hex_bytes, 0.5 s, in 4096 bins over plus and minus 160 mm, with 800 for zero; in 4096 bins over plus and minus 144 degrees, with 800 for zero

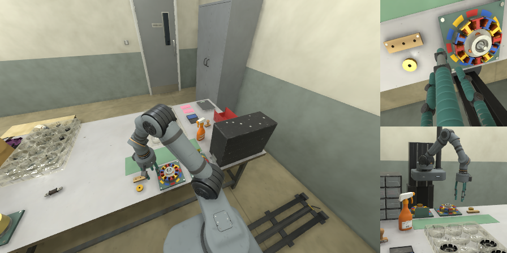R -230 725 415, 4 100 2, 63 -4 78, 54. Base. Camera 821, 0 64 77, 100 0 0

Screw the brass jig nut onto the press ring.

9CC433A5C81380871394D800800800
